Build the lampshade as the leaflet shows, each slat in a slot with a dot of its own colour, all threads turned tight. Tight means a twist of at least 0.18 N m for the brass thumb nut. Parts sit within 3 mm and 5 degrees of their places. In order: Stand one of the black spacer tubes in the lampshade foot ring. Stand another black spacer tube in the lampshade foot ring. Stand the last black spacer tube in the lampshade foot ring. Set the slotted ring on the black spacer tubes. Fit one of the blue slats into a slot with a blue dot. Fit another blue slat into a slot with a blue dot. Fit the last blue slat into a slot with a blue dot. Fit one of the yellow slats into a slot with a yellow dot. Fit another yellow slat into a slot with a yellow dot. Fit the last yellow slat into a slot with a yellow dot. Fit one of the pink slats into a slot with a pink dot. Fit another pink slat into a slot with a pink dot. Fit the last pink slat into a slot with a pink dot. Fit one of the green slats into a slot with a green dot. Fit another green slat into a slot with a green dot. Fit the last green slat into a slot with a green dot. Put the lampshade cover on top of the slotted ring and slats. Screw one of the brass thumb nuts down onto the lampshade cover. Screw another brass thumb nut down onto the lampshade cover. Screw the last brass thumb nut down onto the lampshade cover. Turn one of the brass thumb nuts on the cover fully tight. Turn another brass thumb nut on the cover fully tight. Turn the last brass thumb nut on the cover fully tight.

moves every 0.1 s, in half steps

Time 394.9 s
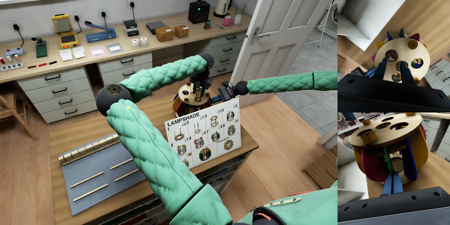C549 R567717463414550489488501599003e714629416 L546689451500600499413500549035e457615363

L523500507500394500500e531502523
L523498507500398500500e531504523
L523498507501398502500e530502522
L522498505501398502500e530504522
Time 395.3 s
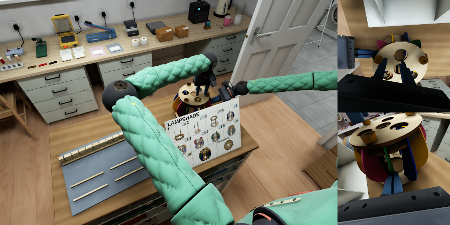C549 R567717463414550489488501599003e714629416 L551689453500600499403499477035e461613366

L523498507502396499500e530504522
L523500507502398499500e530508522
L521500508500398500500e532504522
L523500507500398500500e535502523
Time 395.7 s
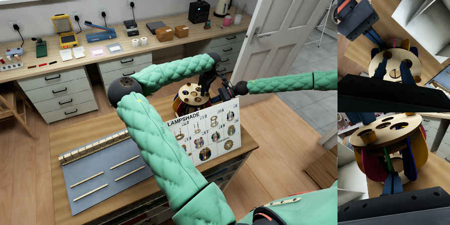C549 R567717463414550489488501599003e714629416 L556690455500600499443499418035e465611368

L525498506501400502500e534502522
L520498504501412502500e532506521
L515498504500426500500e528504518
L510498502502448499500e523510516
